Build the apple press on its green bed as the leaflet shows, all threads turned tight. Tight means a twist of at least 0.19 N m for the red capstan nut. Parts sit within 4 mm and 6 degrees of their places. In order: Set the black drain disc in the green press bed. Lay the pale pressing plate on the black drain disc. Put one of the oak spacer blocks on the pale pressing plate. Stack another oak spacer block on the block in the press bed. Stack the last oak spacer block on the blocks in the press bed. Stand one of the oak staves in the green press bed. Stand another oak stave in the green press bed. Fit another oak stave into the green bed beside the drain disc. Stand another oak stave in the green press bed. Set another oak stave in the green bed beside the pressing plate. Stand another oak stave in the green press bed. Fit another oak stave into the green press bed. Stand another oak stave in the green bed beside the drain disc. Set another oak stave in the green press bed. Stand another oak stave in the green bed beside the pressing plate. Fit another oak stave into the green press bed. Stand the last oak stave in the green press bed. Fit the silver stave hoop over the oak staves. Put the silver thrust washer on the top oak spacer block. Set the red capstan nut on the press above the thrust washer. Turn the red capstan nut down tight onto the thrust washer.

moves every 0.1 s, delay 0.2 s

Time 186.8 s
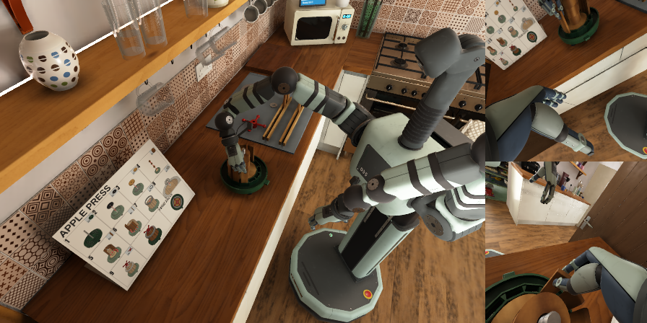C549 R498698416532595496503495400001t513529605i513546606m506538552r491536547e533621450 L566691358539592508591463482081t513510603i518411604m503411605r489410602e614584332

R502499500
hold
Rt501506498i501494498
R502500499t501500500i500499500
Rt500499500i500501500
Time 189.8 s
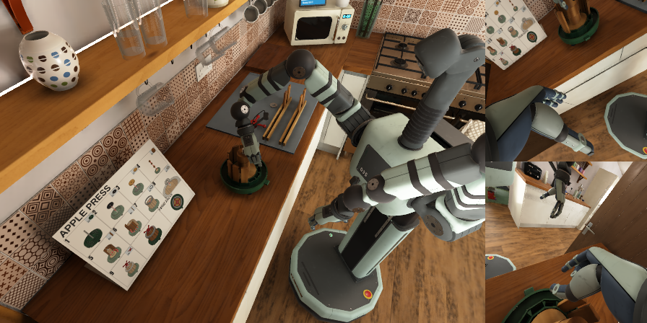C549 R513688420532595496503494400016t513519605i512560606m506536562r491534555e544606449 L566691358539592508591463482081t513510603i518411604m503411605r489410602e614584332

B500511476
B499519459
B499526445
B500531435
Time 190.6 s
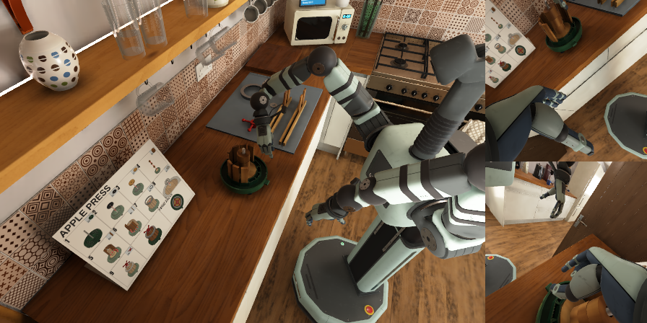C549 R528688432530595488477495403016t513519605i512560606m506536562r491534555e566606453 L564691359540592497583463459081t513510603i518411604m503411605r489410602e603584322

B500520457
B500512473
hold
hold
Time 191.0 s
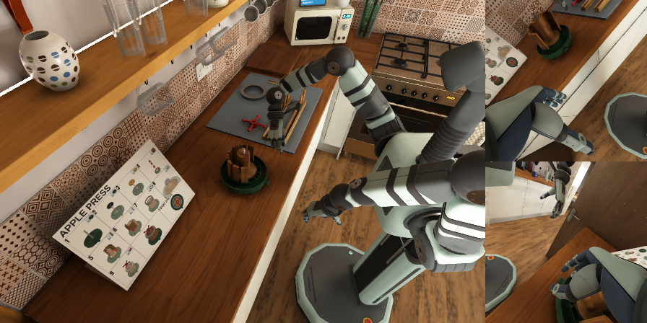C549 R537688438528595484465495407016t513519605i512560606m506536562r491534555e577606453 L562691360539592492577463448081t513510603i518411604m503411605r489410602e596584318

hold
hold
hold
hold
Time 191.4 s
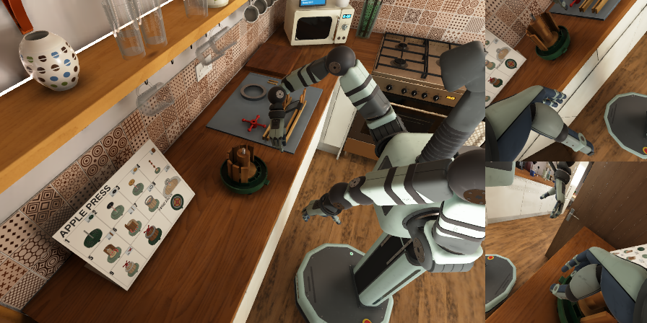C549 R537688439528595484465494407016t513519605i512560606m506536562r491534555e577606453 L562691361539592492577462448081t513510603i518411604m503411605r489410602e596584318

hold
hold
hold
R498500515500506500500
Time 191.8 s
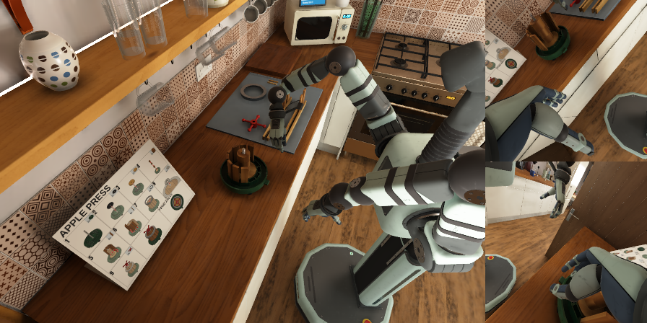C549 R537688438528595484465494407016t513519605i512560606m506536562r491534555e577606453 L562691361539592492577463448081t513510603i518411604m503411605r489410602e596584318

R495501530500512500500
R492501543500516500500
R491501549500518500500
R490502551500519500500
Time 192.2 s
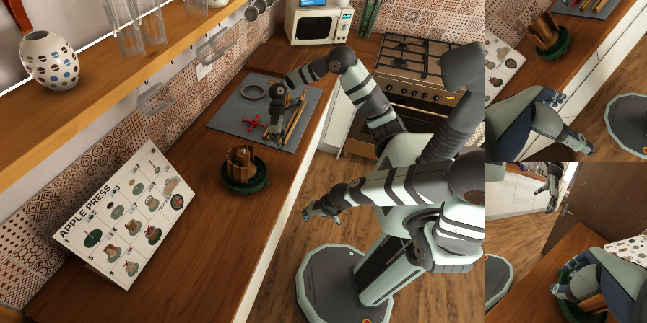C549 R534689449526595480452494412016t513519605i512560606m506536562r491534555e580608461 L562691361539592492577463448081t513510603i518411604m503411605r489410602e596584318

R491502550500519500500
R491501549500520500500
R493501548501520500500
R496501547501519500500
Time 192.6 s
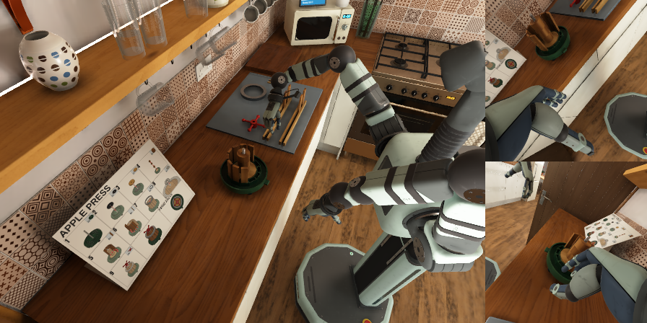C549 R530690470519594473430494429016t513519605i512560606m506536562r491534555e586615474 L562691361539592492577463448081t513510603i518411604m503411605r489410602e596584318

R500501547500519500500
R505501546500519500500
R509501544500519500500
R513501542501519500500
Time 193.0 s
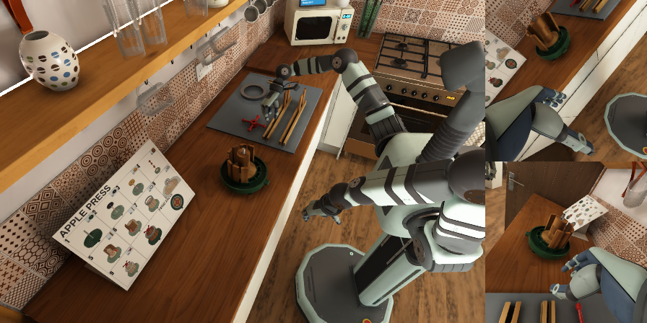C549 R529690491512594468413494452016t513519605i512560606m506536562r491534555e593622483 L562691361539592492577463448081t513510603i518411604m503411605r489410602e596584318

R517501540501520500500
R522500539500519500500
R526500538500519500500
R530501537500519500500
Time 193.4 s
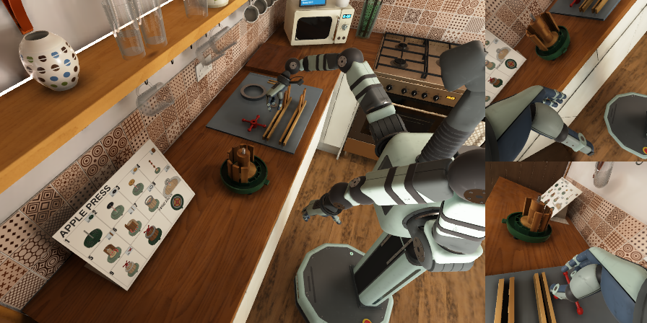C549 R535691508503594466403495478016t513519605i512560606m506536562r491534555e601623487 L562691361539592492577463448081t513510603i518411604m503411605r489410602e596584318

R534501535501520500500
R538501534501520499500e514497503
R540500533500519499500e510502503
R540500533500519500500e508506505
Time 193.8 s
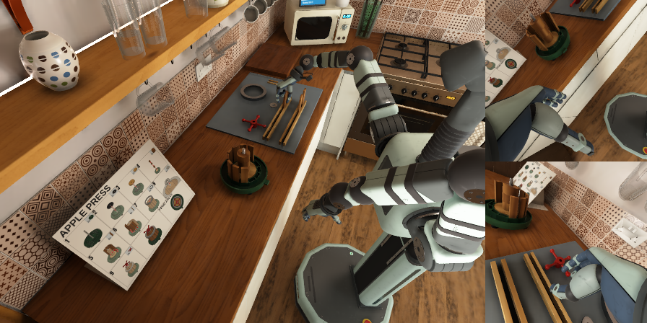C549 R549692524493594467400495506016t513519605i512560606m506536562r491534555e609622489 L562691361539592492577463448081t513510603i518411604m503411605r489410602e596584318

R539501533500519500500e508508506
R538501531500518499500e510508506
R534503528500516499500e510509505
R524507518500511500500e507510505
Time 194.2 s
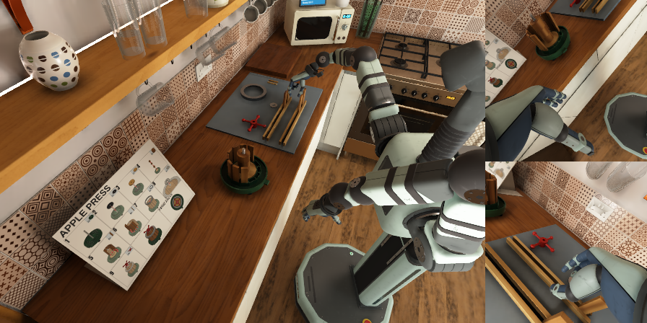C549 R566693540484594469407496535016t513519605i512560606m506536562r491534555e613624491 L562691361539592492577462448081t513510603i518411604m503411605r489410602e596584318

R513511509501506500500
R505509502
hold
R501499499
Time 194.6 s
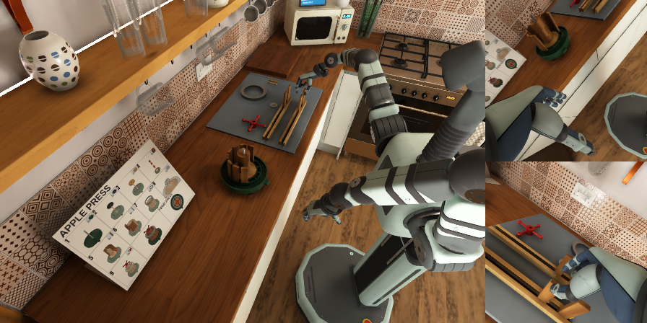C549 R571697544482594471410496543016t513519605i512560606m506536562r491534555e615627492 L562691361539592492577463448081t513510603i518411604m503411605r489410602e596584318

hold
hold
hold
hold
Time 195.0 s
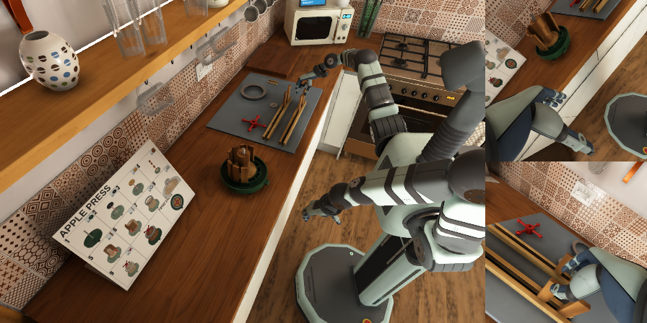C549 R571697544482594471410496543016t513519605i512560606m506536562r491534555e615627492 L562691361539592492577463448081t513510603i518411604m503411605r489410602e596584318

hold
R500499498
R499499498
hold
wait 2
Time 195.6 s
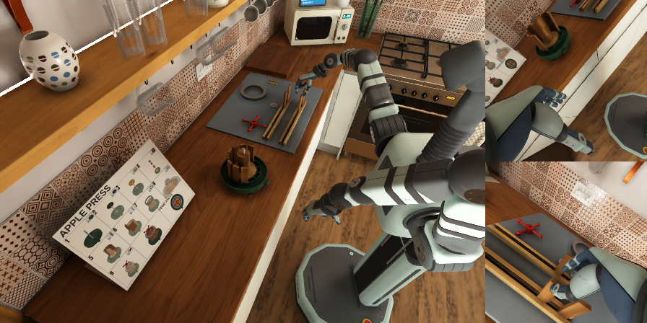C549 R571697544482594471410496543016t513519605i512560606m506536562r491534555e615627492 L562691361539592492577462448081t513510603i518411604m503411605r489410602e596584318

R502507499t500504500i500495500
R502514498t500506500i500493500
R502518498i500493500
R501514498t500505500i501493500
R501508498t500505500i501493500
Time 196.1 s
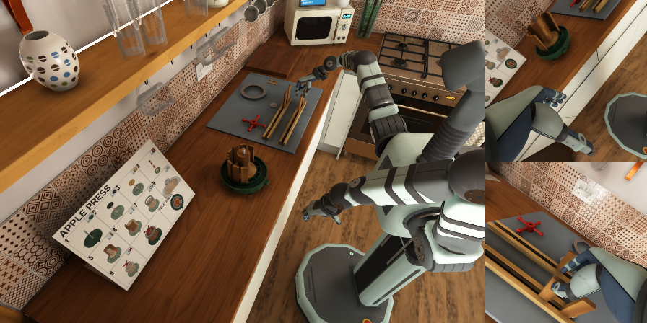C549 R571702544482594471410496543009t513524605i513554606m506536562r491534555e614630493 L562691361539592492577463448081t513510603i518411604m503411605r489410602e596584318

Rt500505500i501493500
Rt500505500i501493500
Rt500501499
R501499499t500506498i501493497
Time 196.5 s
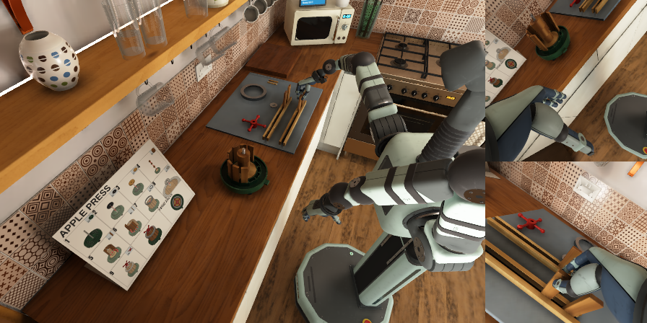C549 R571704544482594471410496543002t513528605i513548607m506536562r491534555e614631493 L562691361539592492577463448081t513510603i518411604m503411605r489410602e596584318

Rt501510496i502491496m500500497r500500497
Rt501512496i501493497
Rt501511497i501495497
Ri500495497m500500497r500500498
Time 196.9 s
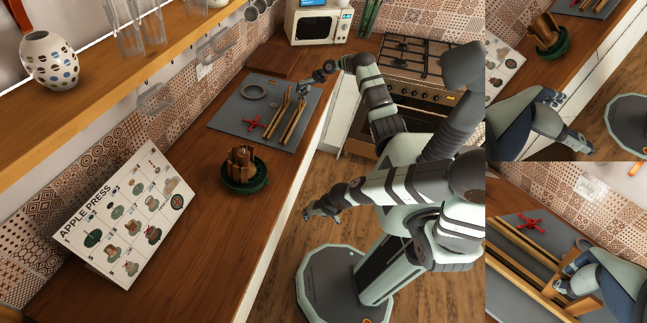C549 R571704544482594471410496543002t513526605i514544606m506537560r491534553e614631493 L562691361539592492577463448081t513510603i518411604m503411605r489410602e596584318

Rr500500498
Re506499501
R501498499i501496498m500500497r500500498
R501489499
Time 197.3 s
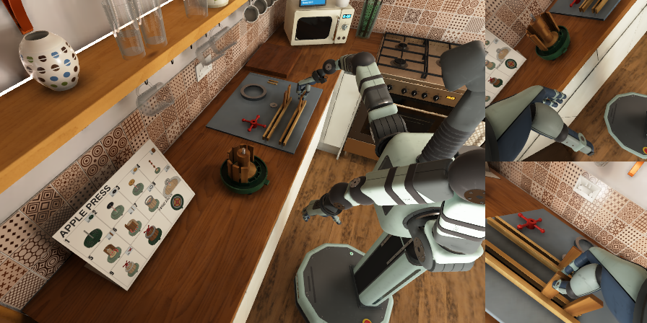C549 R571704544482594471410496543002t513526605i514543605m506537557r491534551e615630493 L562691361539592492577462448081t513510603i518411604m503411605r489410602e596584318

R501476498i501496498r500501498
R494469493500501500500t502511497i501496498m500500498r500501498e490484492
R485470486500503500500e480478486
R472479478500505500500
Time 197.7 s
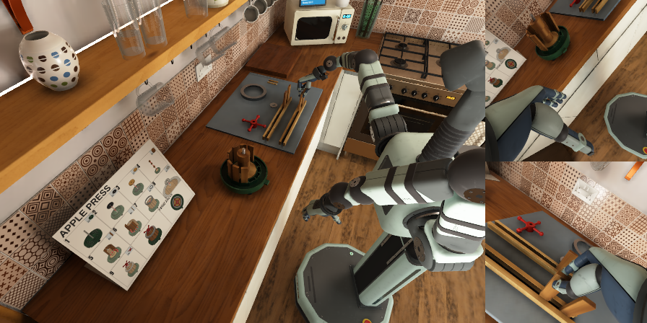C549 R570696543482594471410496543002t512526605i514544606m506537554r491535549e614626491 L562691361539592492577462448081t513510603i518411604m503411605r489410602e596584318

R462488471500506501500i500496498m500501499r500501499
R457495467500505501500
R456498467500505500500
R456498467500505500500e471483472
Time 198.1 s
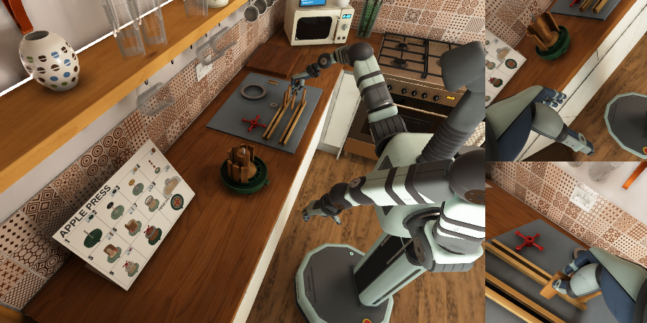C549 R555691533479594472413495550002t513526605i514544605m506537553r491536547e601615482 L562691361539592492577463448081t513510603i518411604m503411605r489410602e596585318

R457497466500506500500e474484472
R457496465500506501500
R458496465501505500500
R460496463501505500500
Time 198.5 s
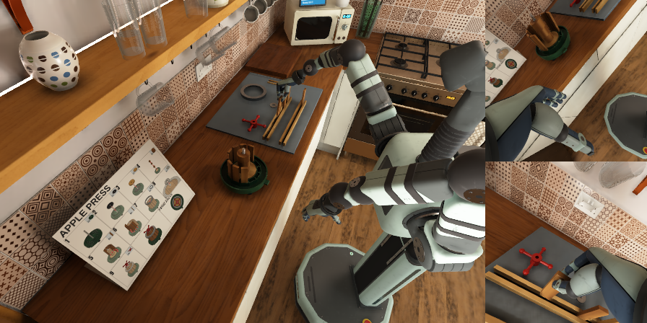C549 R536690519477594474417496556002t513526605i514544605m506538553r491536547e589608470 L562691361539592492577462448081t513510603i518411604m503411605r489410602e596584318

R462496459500506500500
R466496456500507501500
R471496453500507501500
R477496449501506500500
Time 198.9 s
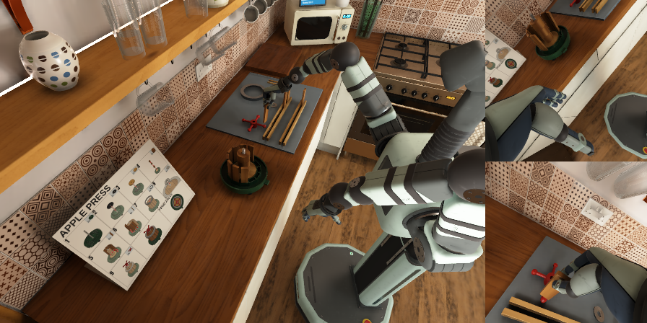C549 R520690503476594476422496563002t513526605i514544605m506538553r491536547e579604454 L562691361539592492577462448081t513510603i518411604m503411605r489410602e596584318

R483496447501506500500
R490496445500507500500
R495496444500507501500e498494445
R501496444500506500500e503496443
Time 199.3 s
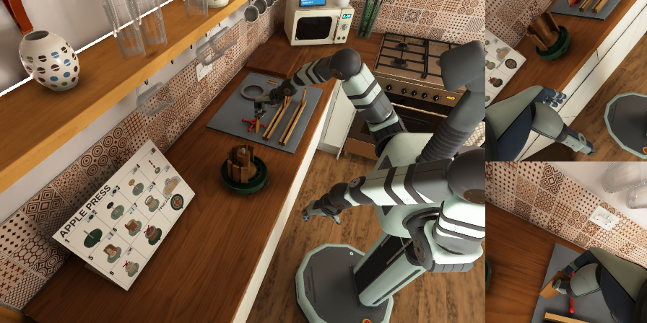C549 R512689482474594479428496570002t513526605i514544605m506538553r491536547e575600434 L562691361539592492577462448081t513510603i518411604m503411605r489410602e596584318

R506497444500506500500e512493450
R511497445500506500500e522488462
R516497446500506500500e528485472
R518497447500505500500t503512497i501496498e530486476
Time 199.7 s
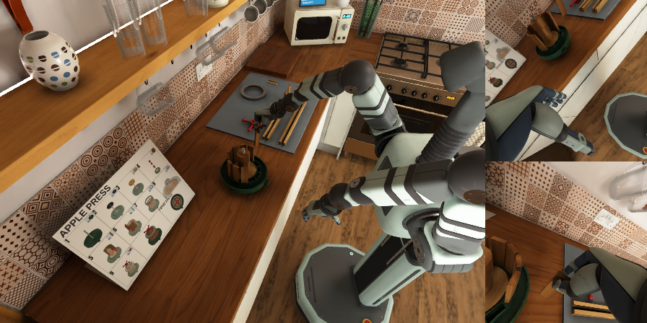C549 R513688459472594481435495576002t513526605i514544605m506538553r491536547e580596413 L562691361539592492577462448081t513510603i518411604m503411605r489410602e596584318

R518498447500505500500e529489478
R518498447500505500500e527492481
R517498447500506500500e524493484
R509499449500506500500e514497489
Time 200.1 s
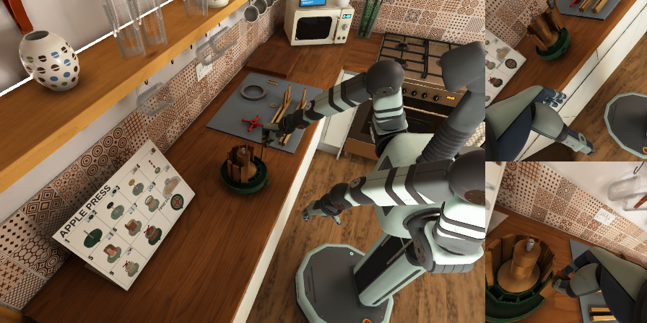C549 R520687437470594484441495580002t514526605i514544606m506538553r491536547e592591404 L562691361539592492577463448081t513510603i518411604m503411605r489410602e596584318

R498502452500506500500e500502495
R482505466e482506506
R469507484e467510517
R467507498e466511522
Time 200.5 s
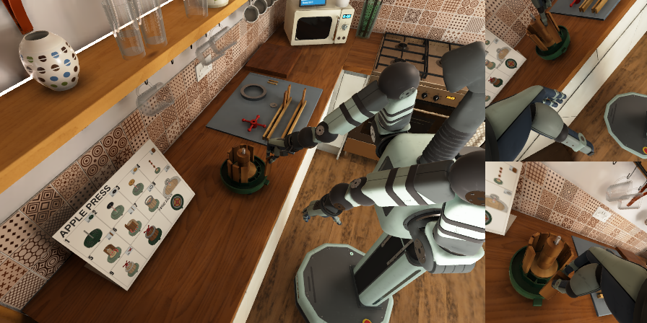C549 R519687418469594486447495585002t514526605i514544606m506538553r491536547e593592401 L562691360539592492577463448081t513510603i518411604m503411605r489410602e596584318

R474506504499500500500e473510521
R486503504e484507514
Re493504506
R502498500
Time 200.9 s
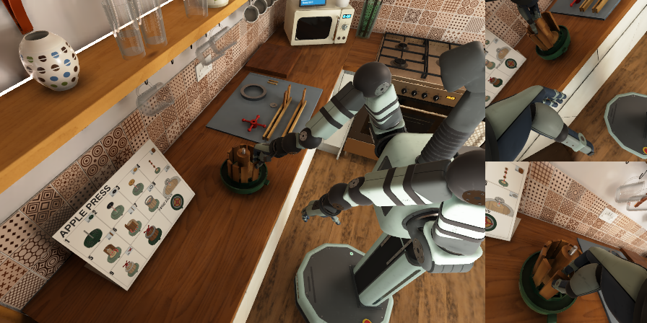C549 R508690418469594485447496585002t514526605i514544606m506538553r491536547e583595409 L562692361539592492577462448081t513510603i518411604m503411605r489410602e596584318

hold
hold
hold
hold
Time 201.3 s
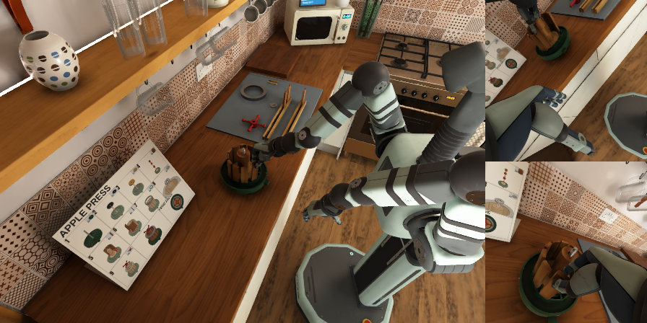C549 R508690418469594485447496585002t514526605i514544606m506538553r491536547e583595410 L562691361539592492577463448081t513510603i518411604m503411605r489410602e596584318

hold
hold
hold
hold
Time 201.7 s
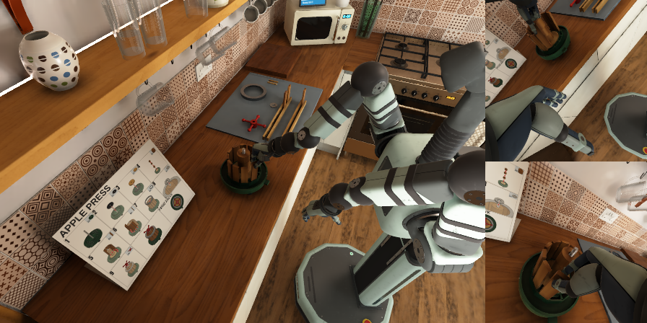C549 R508690418469594485447496585002t514526605i514544606m506538553r491536547e583595410 L562691361539592492577463448081t513510603i518411604m503411605r489410602e596584318

R501500501
hold
R502499501
hold
hold
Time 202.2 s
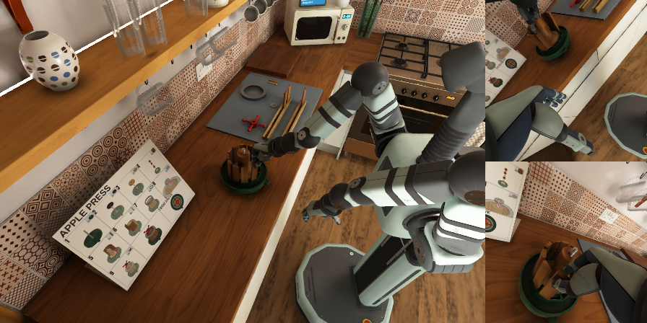C549 R508690418469594485447496585002t514526605i514544606m506538553r491536547e583595410 L562691361539592492577463448081t513510603i518411604m503411605r489410602e596584318

R501500500
R499500502500500499500
R497501503500500498500
R496501504499500497500t501512497i501496498
R497501504
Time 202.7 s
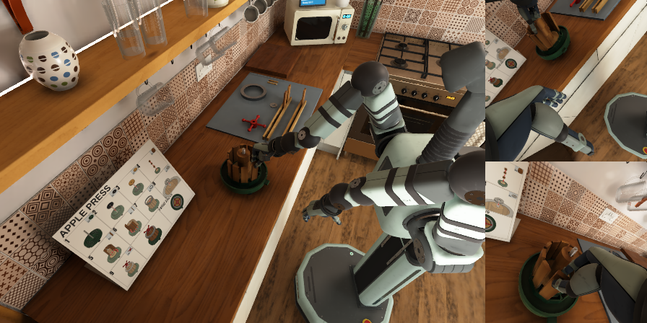C549 R508690419470594485447496585002t514526605i514544606m506538553r491536547e582595410 L562691361539592492577463448081t513510603i518411604m503411605r489410602e596584318

R497501504499500498500
R497501503499500498500
R498503502
R500504501
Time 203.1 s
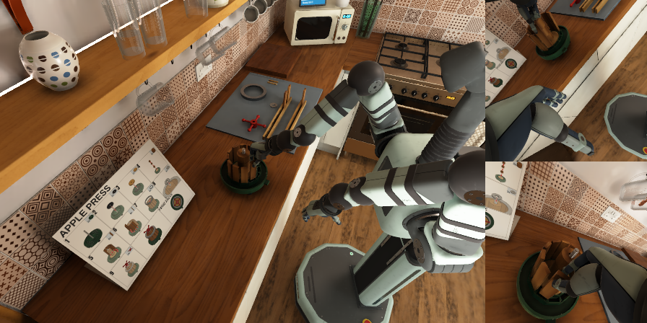C549 R506691420473595484447499585002t514527605i515544606m506538553r491536547e580596413 L562691361539592492577463448081t513510603i518411604m503411605r489410602e596584318

R501505500
R501505500
R501505500
R501505500
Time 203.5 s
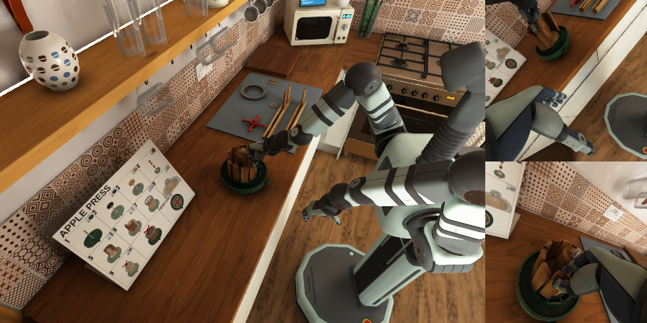C549 R505693421474595484447500585002t513527605i515544606m506538553r491536547e579597413 L562691361539592492577463448081t513510603i518411604m503411605r489410602e596584318

R502505500
R502505500
R501505500
R501505500
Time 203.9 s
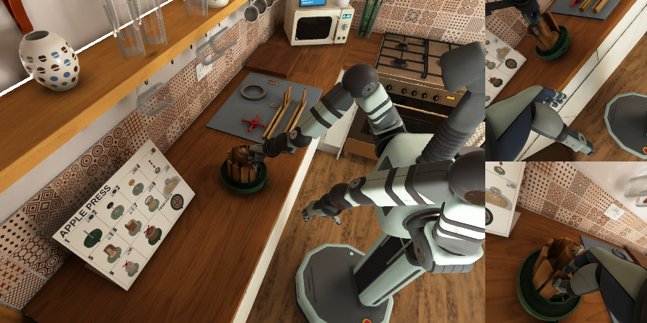C549 R505695421474595484447500585002t514527605i515544606m506538553r491536547e578598412 L562691361539592492577463448081t513510603i518411604m503411605r489410602e596584318

R501504500
R501504500
hold
hold
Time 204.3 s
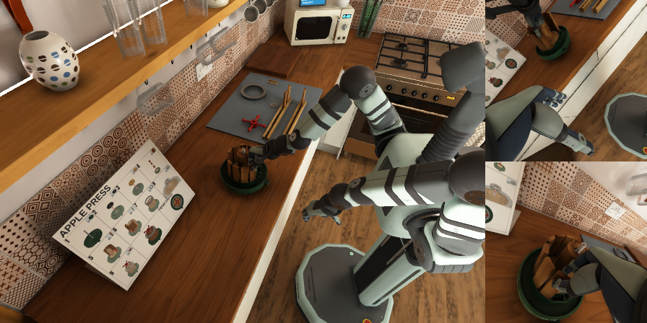C549 R505697420474595484447500585002t514527605i515544606m506538553r491536547e576600412 L562691361539592492577463448081t513510603i518411604m503411605r489410602e596584318

hold
R502500500t501508498i500497499
Rt500502500i500499500
Rt500499500i500501500
R501499500
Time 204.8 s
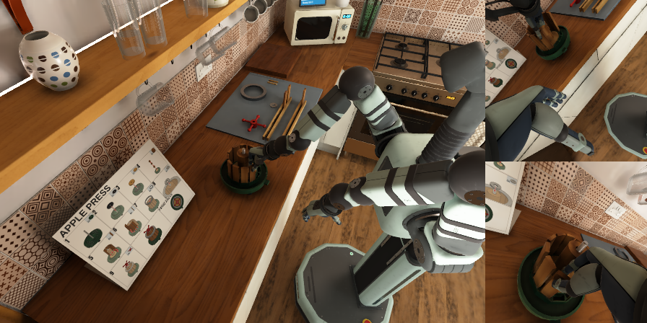C549 R505698420474595484447500585002t513526605i514545606m506538553r491536547e576600412 L562691361539592492577463448081t513510603i518411604m503411605r489410602e596584318

R501498500t500499499i500501500
R501497500i500503501
R501496500t500498500i499506501
R501494500t500495499i498515500m500499504r500499503
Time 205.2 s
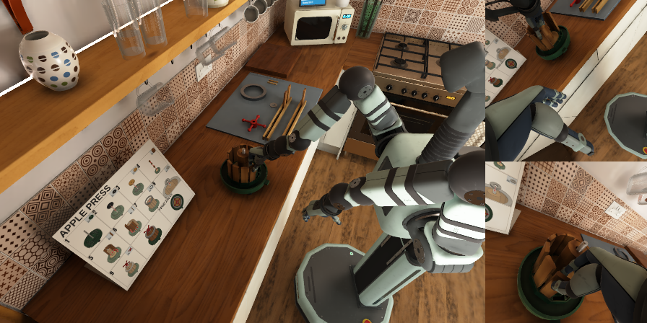C549 R505698421474595484447500585005t513523605i515544606m506538553r491536547e576600412 L562691361539592492577463448081t513510603i518411604m503411605r489410602e596584318

R501483500t500492500i498515499m500499506r500498505
R501470501499498500500i499513499m500499507r500498506
R502458505499496500500t500497500i500505499m500500504r500499505
R503456512500494501500t500501500i500501500m500501503
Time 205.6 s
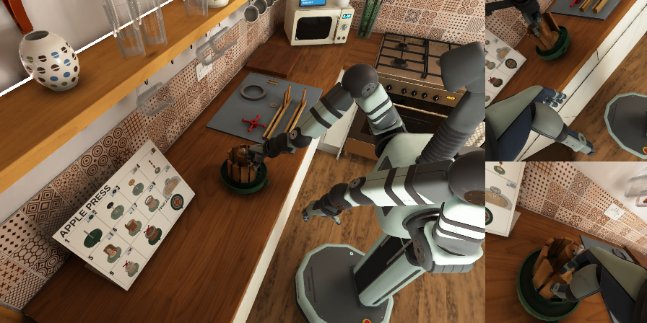C549 R505691421474595483446500584018t513517605i513559606m506536558r491534552e580596413 L562691361539592492577463448081t513510603i518411604m503411605r489410602e596584318

R505470529500494501500t500503500m500500503r500500502
R507488545500494500500
R507501555500494500500
R507505557500493501500
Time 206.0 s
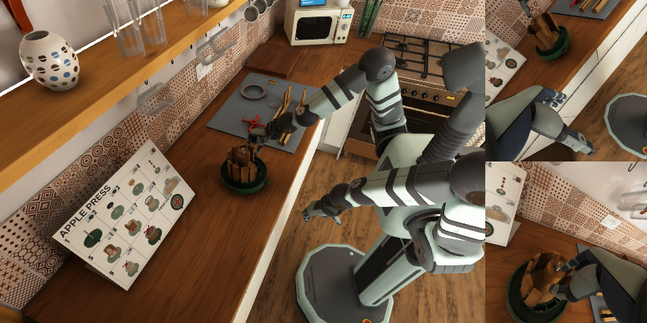C549 R507679431475595481439500580017t513518605i513560606m506536562r491534555e589590424 L562691360539592492577463448081t513510603i518411604m503411605r489410602e596584318

R507506557500494501500
R509505556500494501500
R510505555500494501500
R510505554500494501500
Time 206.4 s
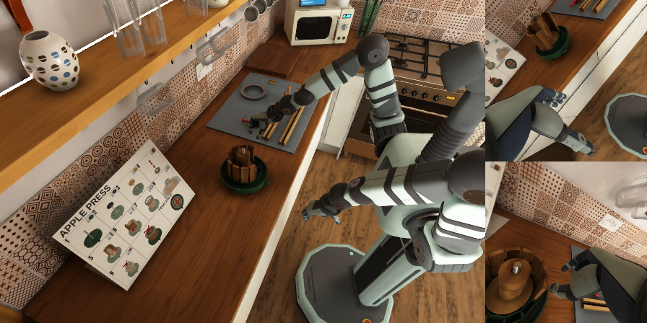C549 R509681455476595479433499574016t513519605i513560606m506536562r491534555e593591443 L562691361539592492577462448081t513510603i518411604m503411605r489410602e596584318

R511506554500494500500
R513506554500494500500
R515505554500494501500
R517505552501494501500
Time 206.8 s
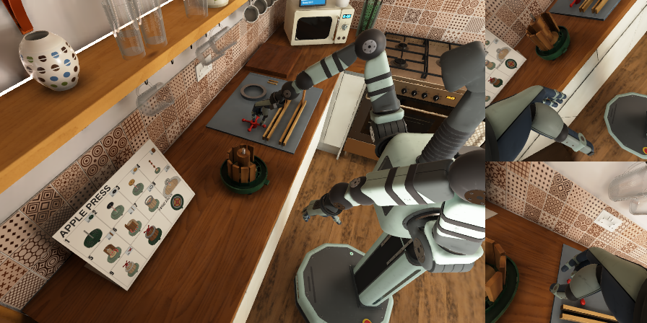C549 R514684478477594477427499568016t513519605i513560606m506536562r491534555e599595460 L562691361539592492577463448081t513510603i518411604m503411605r489410602e596584318

R520505551501494501500e508512522
R521504551500494501500e499510513
R523504550500494501500e493511511
R524505549501494501500e492515513
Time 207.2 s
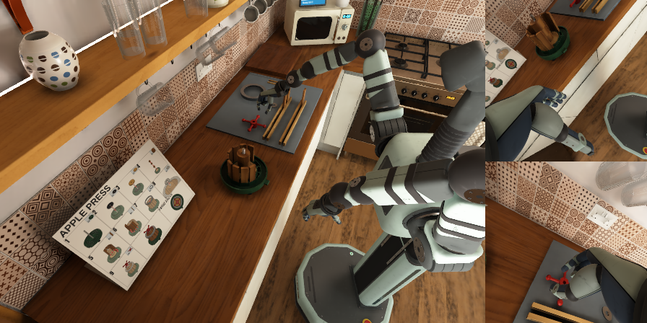C549 R522686500478594475421498561016t513519605i513560606m506536562r491534555e603600469 L562691361539592492577463448081t513510603i518411604m503411605r489410602e596584318

R526505549501494500500e494519517
R528505548500494500500e502524524
R529504547500494501500e510528529
R529505547500494501500e511533530
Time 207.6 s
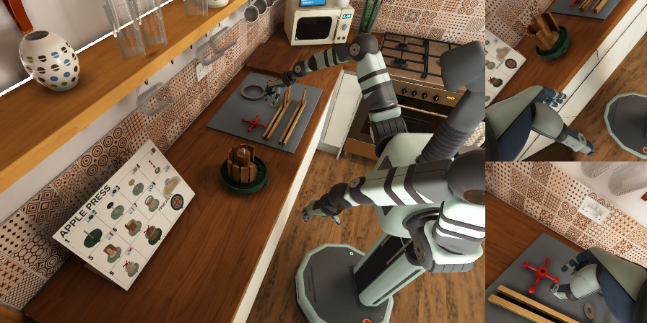C549 R532689521480594473416497554016t513519605i513560606m506536562r491534555e602607476 L562691361539592492577462448081t513510603i518411604m503411605r489410602e596584318

R529505547500494501500e513539531
R529505545500494501500
R527506542500494501500
R523506537501495500500
